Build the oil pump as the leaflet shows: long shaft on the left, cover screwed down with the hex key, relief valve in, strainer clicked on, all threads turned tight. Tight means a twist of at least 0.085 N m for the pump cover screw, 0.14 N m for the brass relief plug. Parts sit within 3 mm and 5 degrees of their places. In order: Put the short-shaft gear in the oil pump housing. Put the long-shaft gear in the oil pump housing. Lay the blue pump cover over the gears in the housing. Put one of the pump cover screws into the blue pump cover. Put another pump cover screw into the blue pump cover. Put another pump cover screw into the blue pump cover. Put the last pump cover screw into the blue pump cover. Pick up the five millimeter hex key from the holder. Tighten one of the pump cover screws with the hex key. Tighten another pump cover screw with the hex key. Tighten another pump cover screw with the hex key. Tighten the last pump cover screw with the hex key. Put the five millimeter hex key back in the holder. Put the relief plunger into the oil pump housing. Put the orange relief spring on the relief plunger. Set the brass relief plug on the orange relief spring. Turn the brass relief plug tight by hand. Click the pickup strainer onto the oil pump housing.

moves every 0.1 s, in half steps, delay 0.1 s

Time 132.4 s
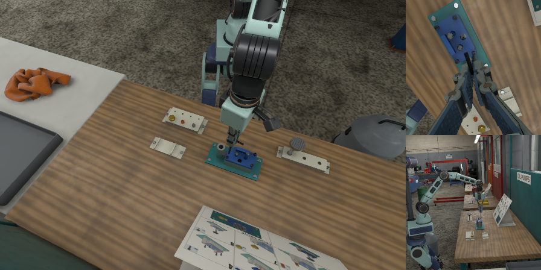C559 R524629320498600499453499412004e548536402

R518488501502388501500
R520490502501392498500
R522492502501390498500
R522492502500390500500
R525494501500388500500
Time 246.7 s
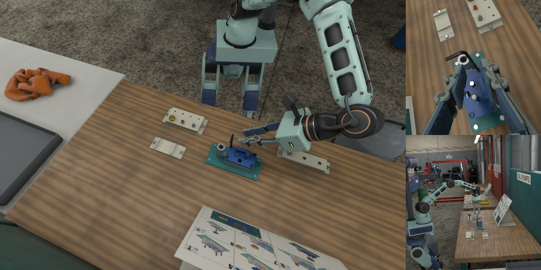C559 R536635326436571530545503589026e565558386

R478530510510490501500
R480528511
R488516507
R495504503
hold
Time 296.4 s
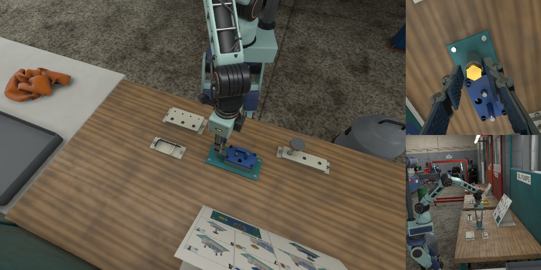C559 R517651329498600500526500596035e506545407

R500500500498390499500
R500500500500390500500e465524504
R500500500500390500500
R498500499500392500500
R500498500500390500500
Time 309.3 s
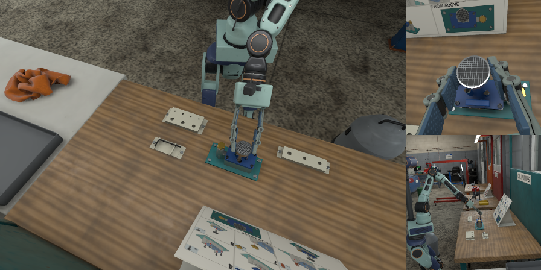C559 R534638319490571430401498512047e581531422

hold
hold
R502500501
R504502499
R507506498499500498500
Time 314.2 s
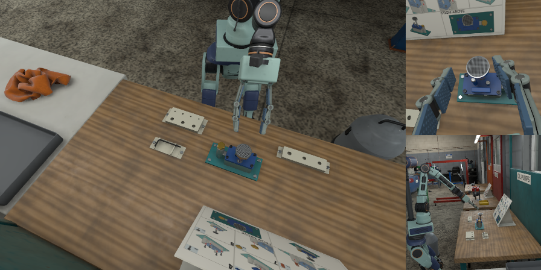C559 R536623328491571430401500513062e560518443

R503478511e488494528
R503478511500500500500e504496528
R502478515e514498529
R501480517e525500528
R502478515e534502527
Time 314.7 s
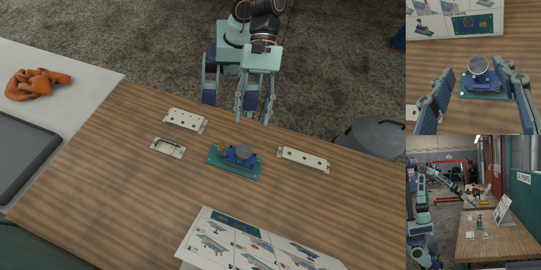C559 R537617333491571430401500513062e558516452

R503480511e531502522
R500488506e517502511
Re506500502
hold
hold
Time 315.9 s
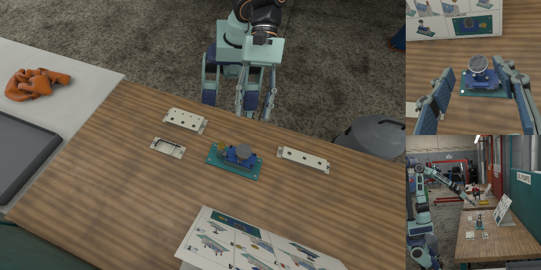C559 R537614334491571430401500513062e562516455

done
